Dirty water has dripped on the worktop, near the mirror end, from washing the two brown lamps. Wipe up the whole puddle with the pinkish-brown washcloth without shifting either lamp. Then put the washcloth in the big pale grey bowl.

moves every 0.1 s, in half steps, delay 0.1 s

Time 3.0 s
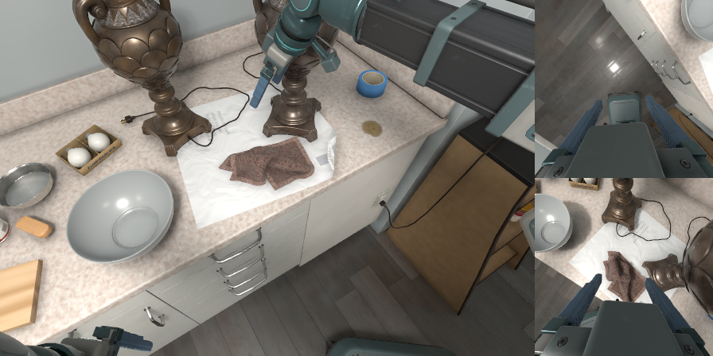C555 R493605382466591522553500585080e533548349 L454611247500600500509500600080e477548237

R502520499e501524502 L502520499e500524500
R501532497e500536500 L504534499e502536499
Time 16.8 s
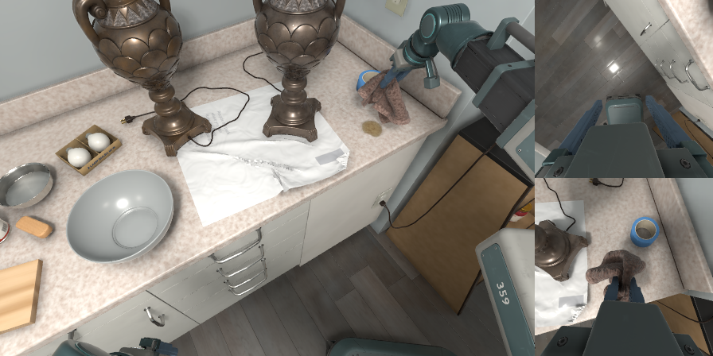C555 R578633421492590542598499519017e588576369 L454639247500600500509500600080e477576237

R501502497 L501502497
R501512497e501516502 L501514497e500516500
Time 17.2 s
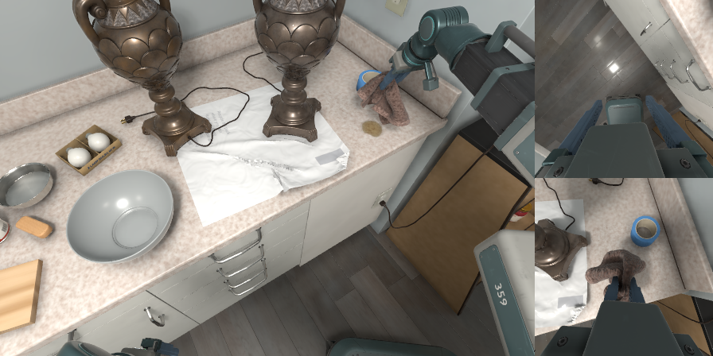C555 R578635421492590542598499519017e588578369 L454641247500600500509500600080e477578237

R501550497e500546506 L501550497e500546500
R501556497e499546509 L501556497e500546500
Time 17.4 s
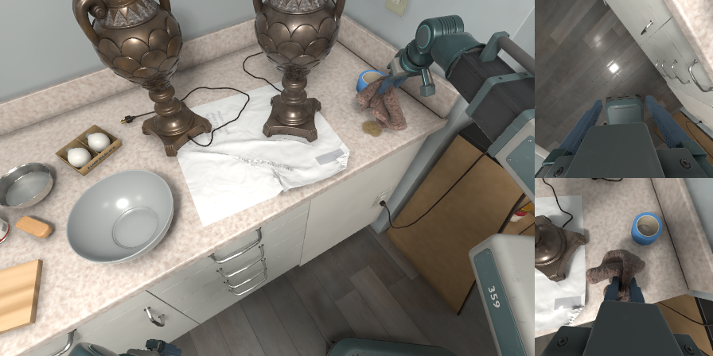C555 R578641421492590542598499519017e587584369 L454647247500600500509500600080e477584237

R501554497e501546508 L502556499e500546500
R501554497503502501500e500546506 L502558499e500546500
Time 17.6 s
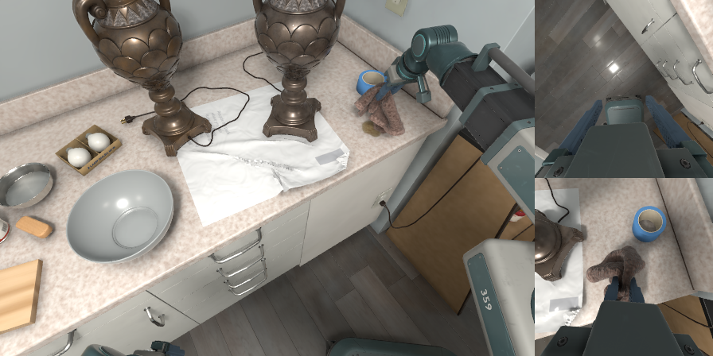C555 R578647421492591541598500519017e587589370 L454652247500600500509500600080e477589237

R503552497e501546502 L501556497e500546500
R504552499e501546502 L501556497e500546500
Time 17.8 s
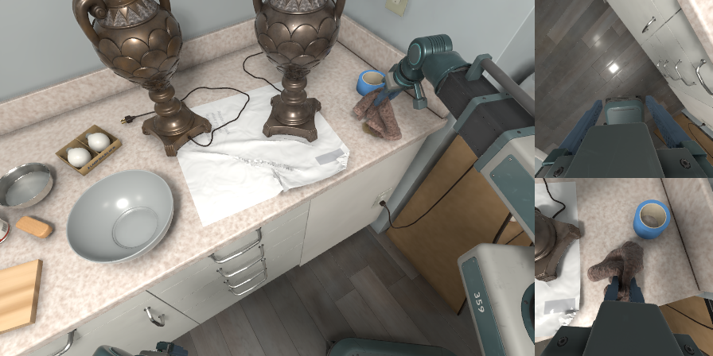C555 R578650421492591541598500519017e587592370 L454656247500600500509500600080e477592237

R501552497e501546502 L501556497e500546500
R501552497e501546502 L501556497e500546500
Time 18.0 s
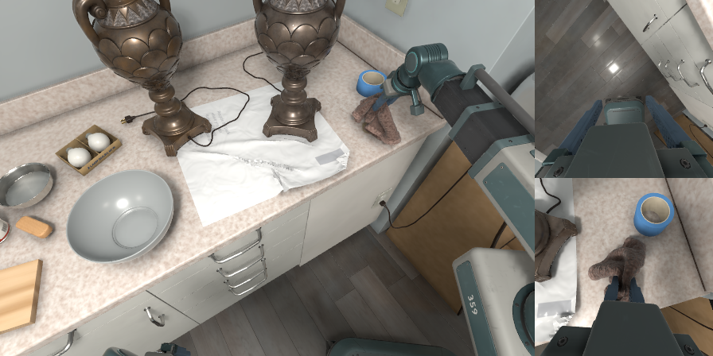C555 R578657421492591541598500519017e587599370 L454662247500600500509500600080e477599237

R501552497e501546502 L501556497e500546500
R501552497e501546502 L501558497e500546500
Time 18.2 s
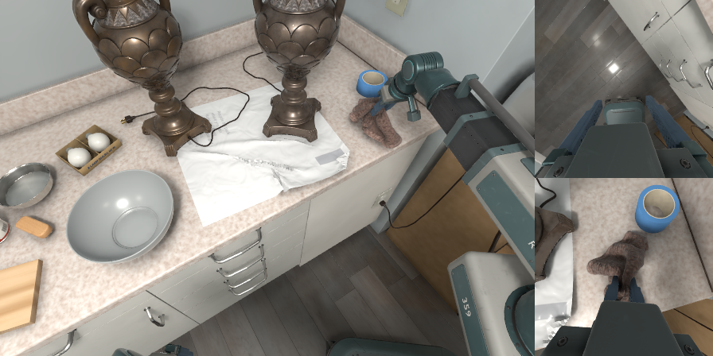C555 R578662421492591541598500519017e587604370 L454667247500600500509500600080e477604237

R501550497e500546500 L501556497e500546500
R501544497e500546496 L501548497e500546500
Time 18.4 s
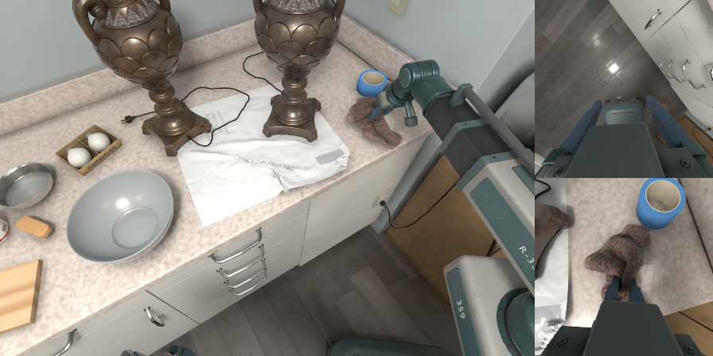C555 R578667421492591541598500519017e587609370 L454672247500600500509500600080e477609237

R501532497e502538493 L501536497e500538500
hold
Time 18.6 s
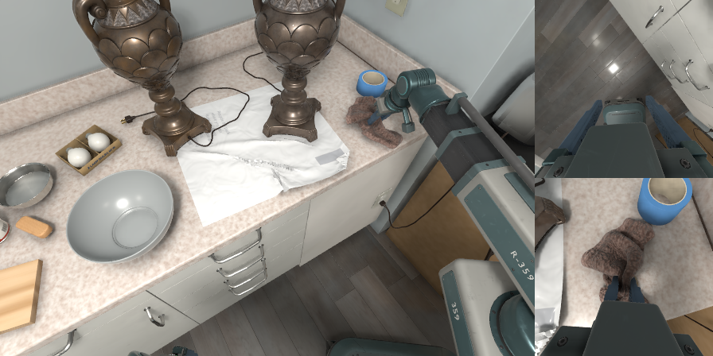C555 R578671421492590542598500519017e588614369 L454677247500600500509500600080e477614237

hold
hold
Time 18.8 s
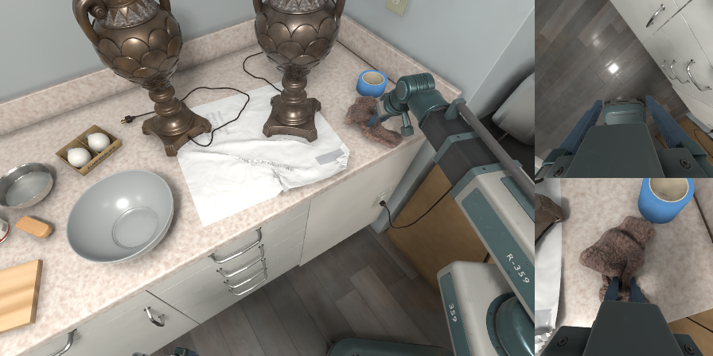C555 R578671421492590543598500519017e588614369 L454677247500600500509500600080e477614237

hold
R510502498496502500500
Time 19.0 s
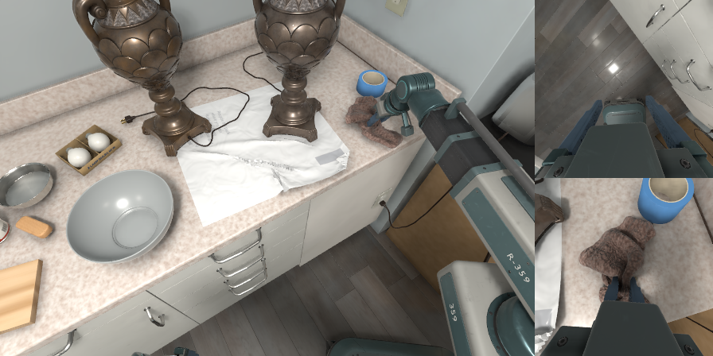C555 R578671421492590543598500519017e588614369 L454677247500600500509500600080e477614237

R519504499493504498500
R522508513490504497500
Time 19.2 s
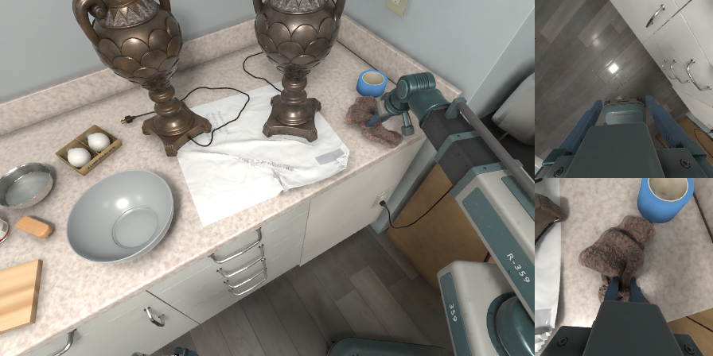C555 R578671421492590542598500518017e588614369 L454677247500600500509500600080e477614237

R519508527490504497500
R499506535493502498500
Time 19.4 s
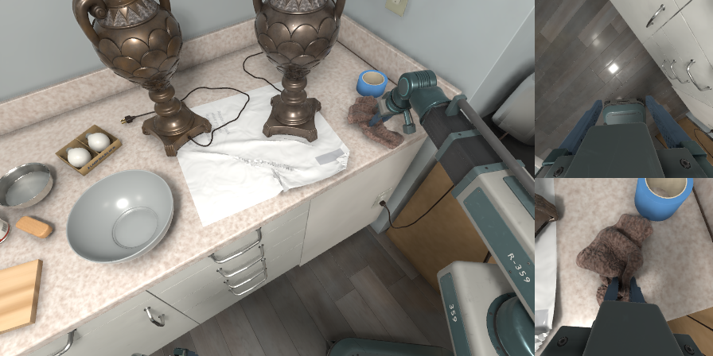C555 R580671422492592539598501518017e589614371 L454677246500600500509500600080e477614237

R474504532497498497500
R456504513499494498500
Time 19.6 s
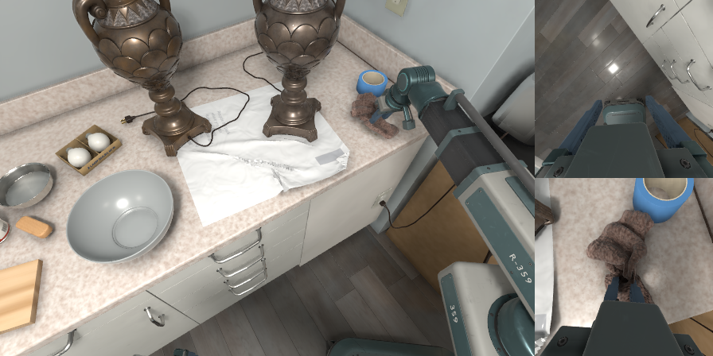C555 R580672425493593537598501517017e589614375 L454677246500600500509500600080e477614237

R450502488500492500500
R464502463498492501500
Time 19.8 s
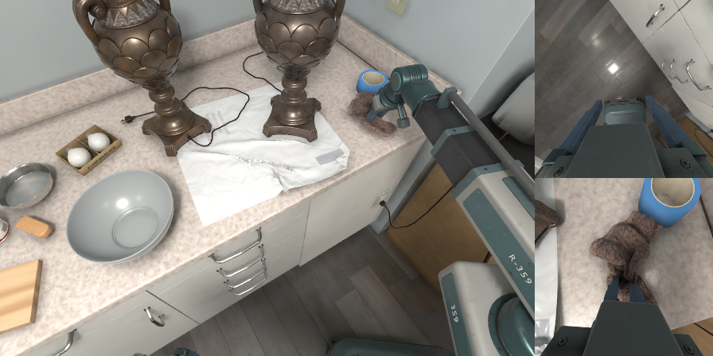C555 R576672425493592538598499519017e586614377 L455677247500600500510500600080e477614237

R481502447 L498500501
R509502447496500501500
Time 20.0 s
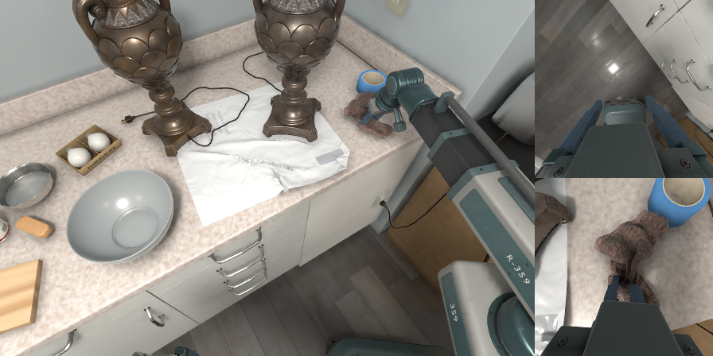C555 R573672422492592539598499522017e583614373 L454677247500600500509500600080e477614237

R532502455496504501500
R551504476496508500500
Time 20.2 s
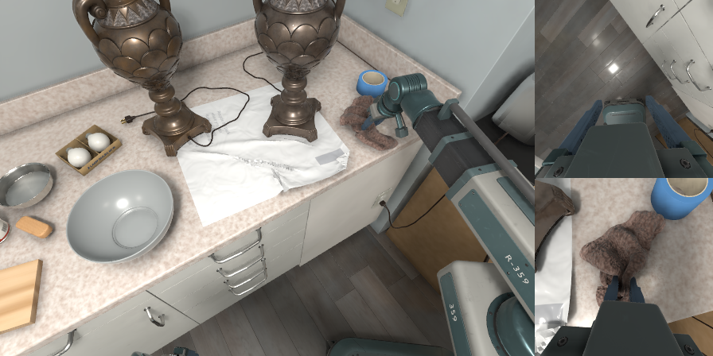C555 R574672417492592539598500521017e584614368 L454677247500600500509500600080e477614237

R557504497495510498500
R550504523497510497500 L502498499
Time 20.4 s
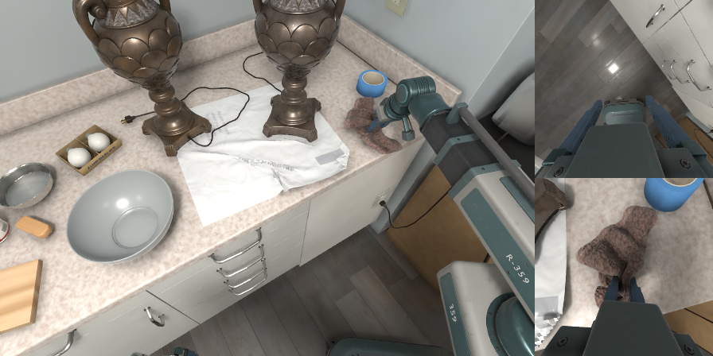C555 R579672415492592538598501518017e589614366 L454677247500600500509500600080e477614237

R538502543
R516502556
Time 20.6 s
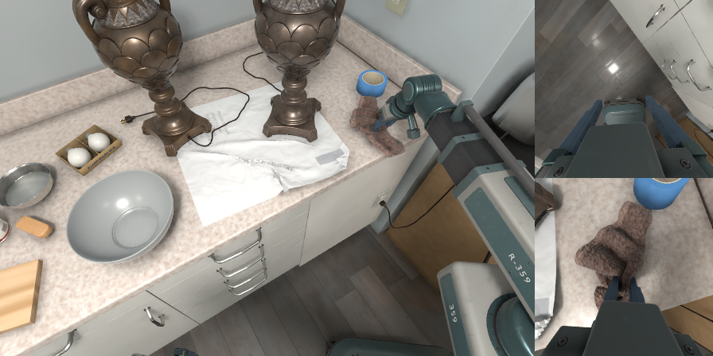C555 R583672418493592538599501516017e591614369 L454677246500600500509500600080e477614237

R492502557
R466502546499498498500
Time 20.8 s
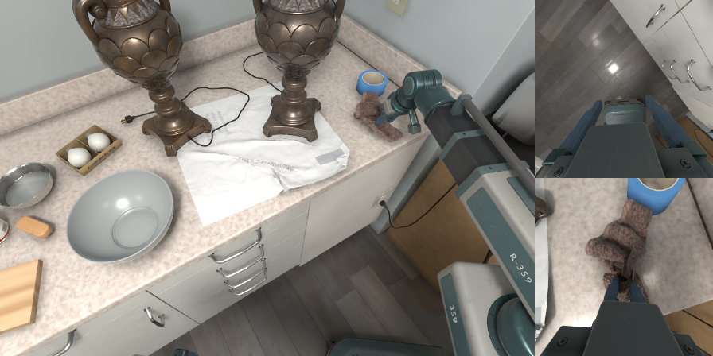C555 R583672423494592538599500516017e590614374 L454677246500600500509500600080e477614237

R449502529500492500500
R445502502498490501500
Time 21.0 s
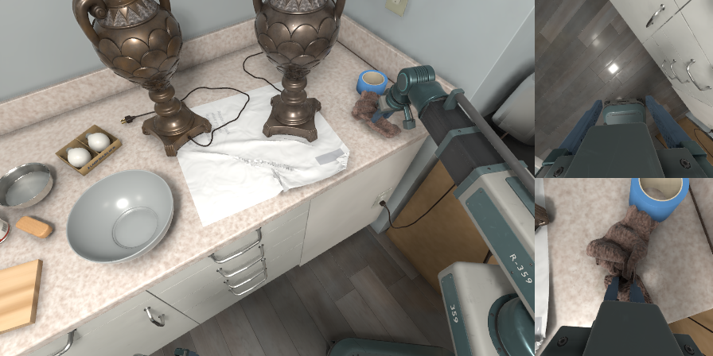C555 R580672425494592538599499517017e589614376 L455677246500600500510500600080e477614237

R446502478498490501500 L499500503
R456502459496492501500
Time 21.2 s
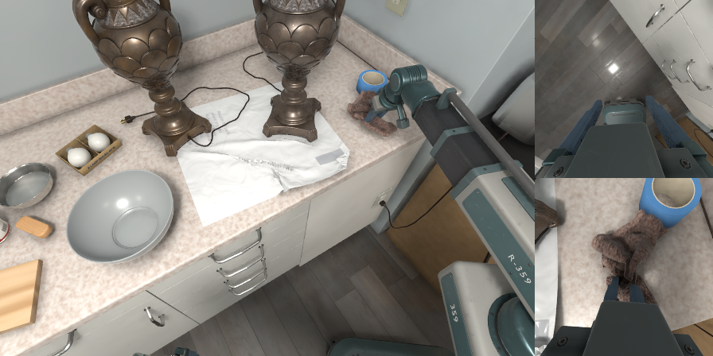C555 R574672424493592539598499521017e584614375 L454677247500600500509500600080e477614237

R464502447496492501500
R473502442494492502500
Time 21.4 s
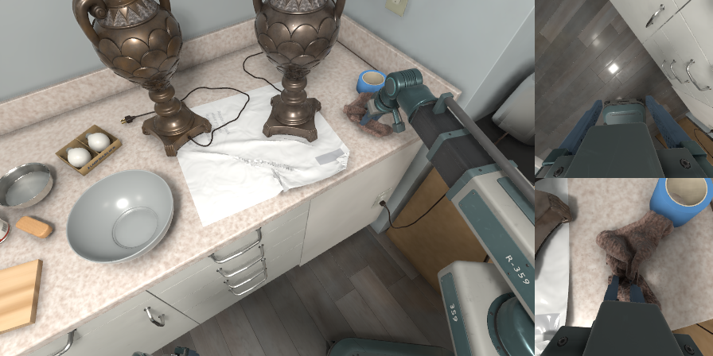C555 R571672420492592539597499523017e582614370 L454677247500600500509500600080e477614237

R476502445
R480502456494494500500
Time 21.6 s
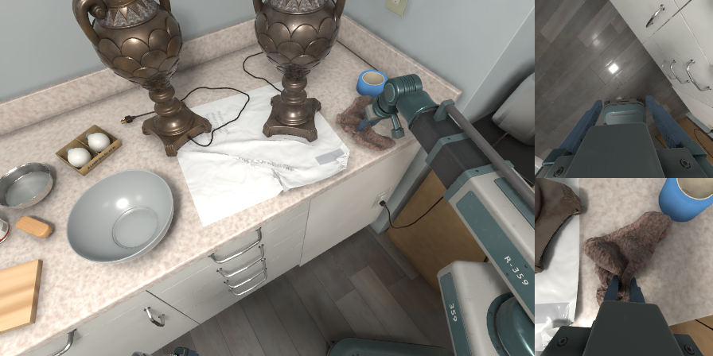C555 R568672415491592539597499524017e581614366 L454677247500600500509500600080e477614237

R485502467 L500498500
R492502480496496500500
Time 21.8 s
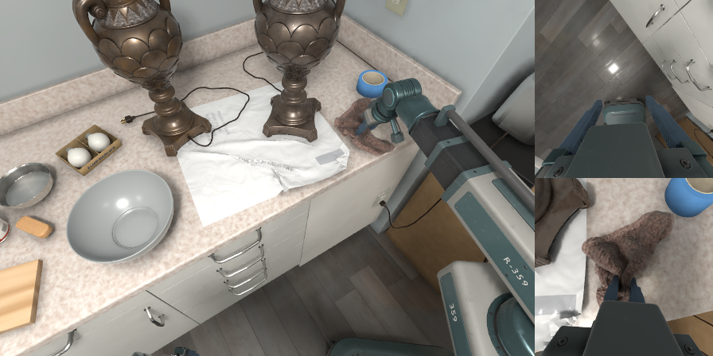C555 R567672412490592538597499526017e580614363 L454677247500600500509500600080e477614237

hold
hold
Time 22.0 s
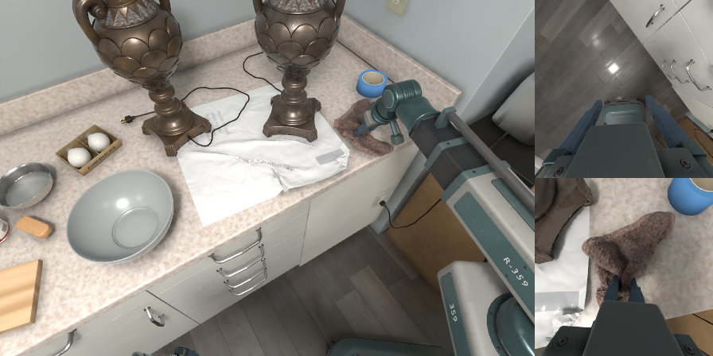C555 R567672411490592538597499526017e580614362 L454677247500600500509500600080e477614237

hold
hold
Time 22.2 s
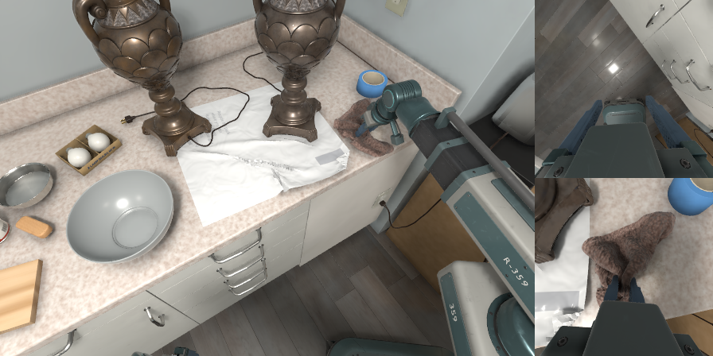C555 R567672411490592538597499526017e580614362 L454677247500600500509500600080e477614237

R497500493 L500496500
R497492493e500490504 L500490500e502490499
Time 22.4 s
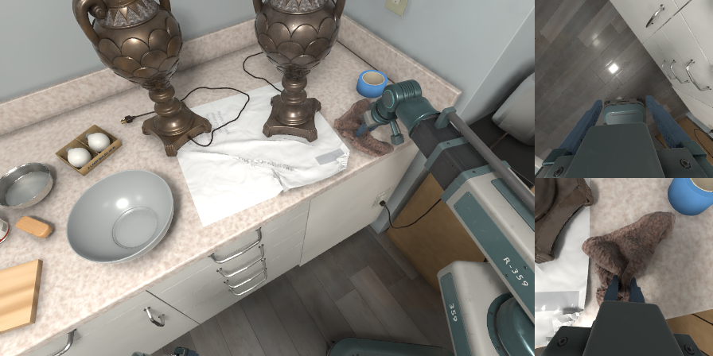C555 R567672411490592538597499526017e580614362 L454677247500600500509500600080e477614237

R498482494e500480504 L502478499e502480499
R499468496e500468504 L501466497e502468499
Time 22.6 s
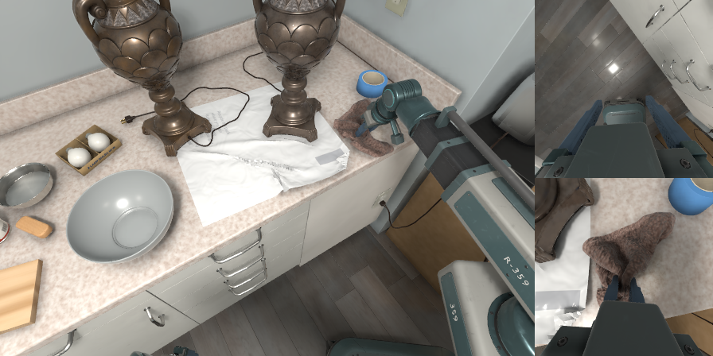C555 R567670411490592537596499526017e580612362 L454675247500600500509500600080e477612237

R499456498e501460502 L501454497e500460500
R501444497e501454497 L501446497e500454500
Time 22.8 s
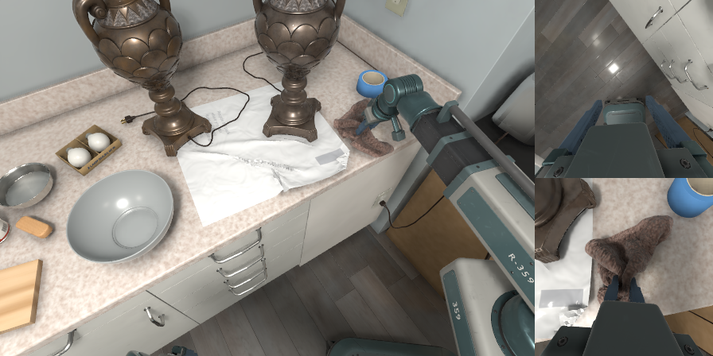C555 R566668411490593537596500527017e580611363 L454672247500600500509500600080e477611237

R501436497e503452492 L502436499e500452500
R501438497e503454492 L501438497e500454500
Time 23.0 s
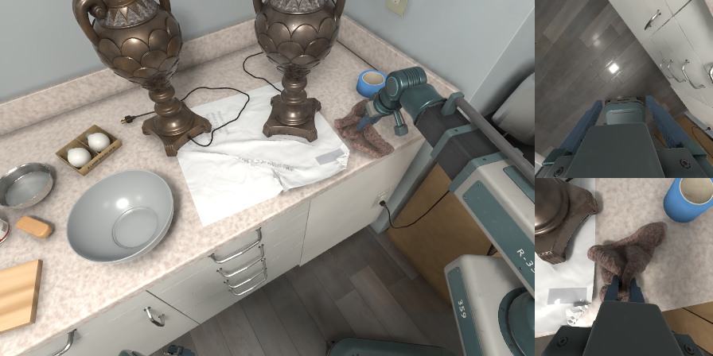C555 R566662411490592537596500527017e580606363 L454667247500600500509500600080e477606237

R501438497e502454495 L501436497e500454500
R501440497e502454499 L501438497e500454500
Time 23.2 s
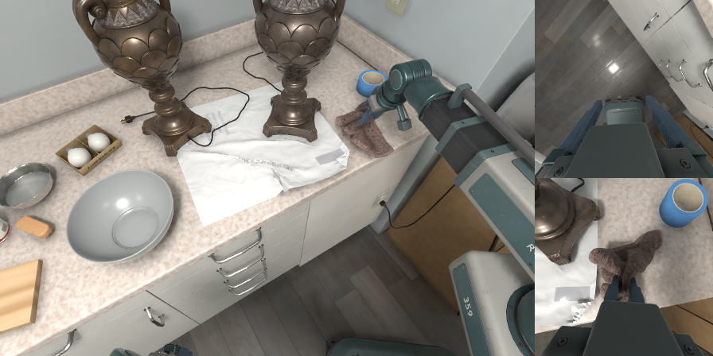C555 R566657411490592538596500527017e580601362 L454662247500600500509500600080e477601237

R501442497496498500500e502454499 L502440499e500454500
R501440497e502454499 L502438499e500454500
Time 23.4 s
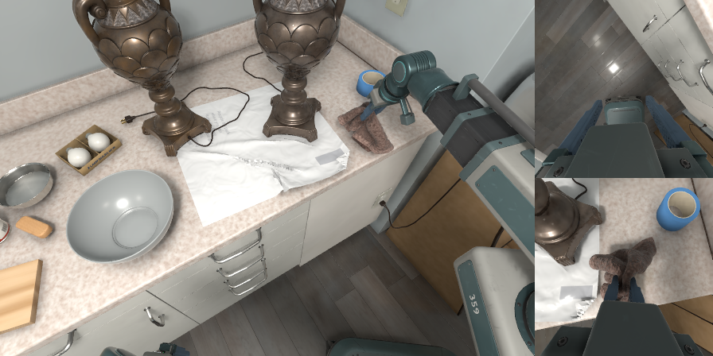C555 R566652411490592538596500527017e580596362 L454657247500600500509500600080e477596237

R501440497e501454497 L501438497e500454500
R501440497e501454497 L501438497e500454500
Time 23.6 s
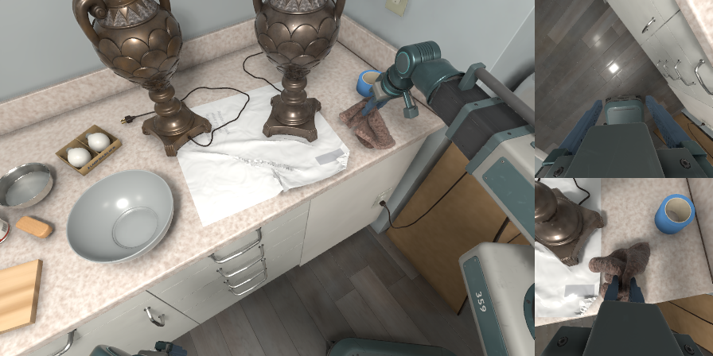C555 R566647411489592538596500527017e580591362 L454652247500600500509500600080e477591237

R501442497e500454500 L501440497e500454500
R501440497e499454498 L501438497e500454500
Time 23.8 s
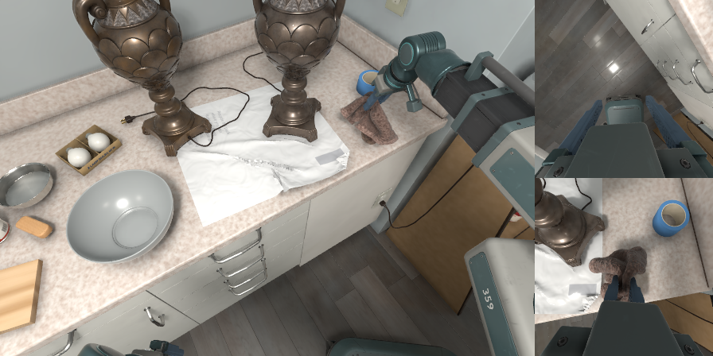C555 R566641411489592538596500527017e580583362 L454646247500600500509500600080e477583237

R501438497e501454497 L501438497e500454500
R501438497e501454497 L501438497e500454500
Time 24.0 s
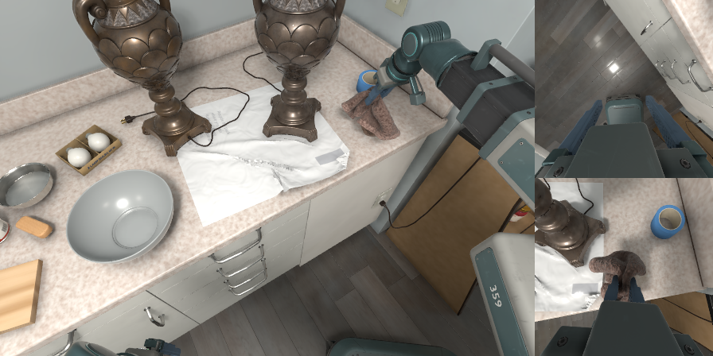C555 R566636411489592538596500527017e580578362 L454641247500600500509500600080e477578237

R502442499e500454500 L501440497e502454499
R502440499e500454500 L501438497e502454499
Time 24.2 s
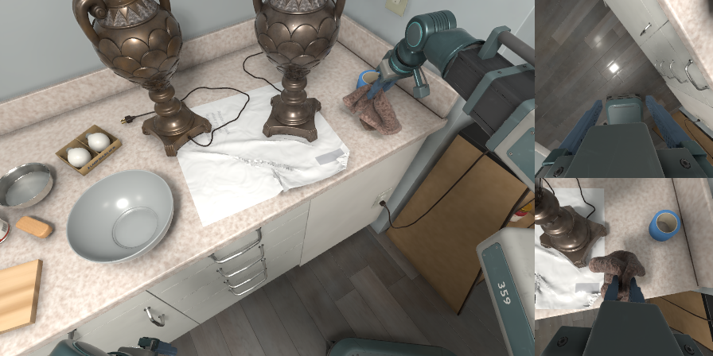C555 R566631411489592538596500527017e580573362 L454636247500600500509500600080e477573237

R501440497e499454498 L501438497e502454499
R501444497e499454498 L503442497e502454499
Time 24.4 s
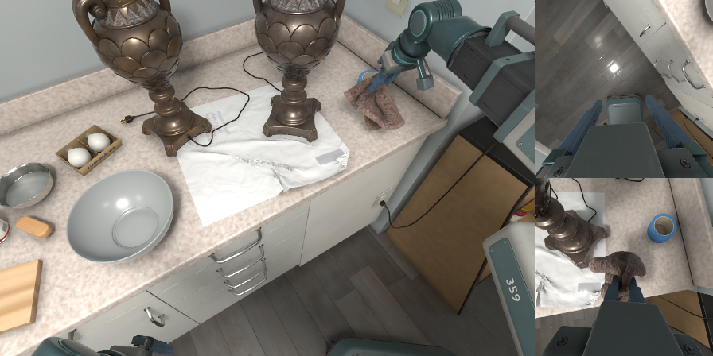C555 R566627411489592538596500527017e580571362 L454632247500600500509500600080e477571237

R501452497e498454505 L503450497e502454499
R501462497e498464505 L502462499e500464500
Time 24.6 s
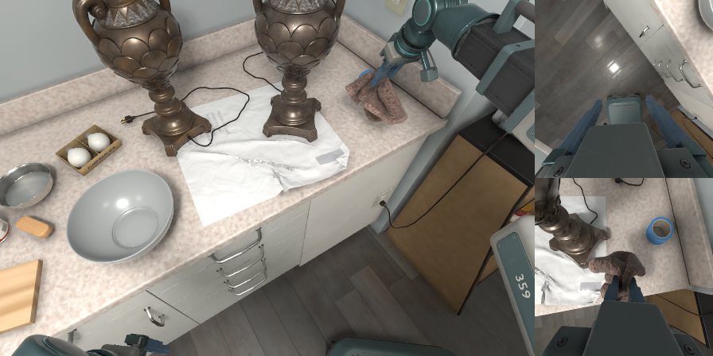C555 R566621411490592537596500527017e580563363 L454626247500600500509500600080e477563237

R501478497e500480500 L502478499e500480500
hold
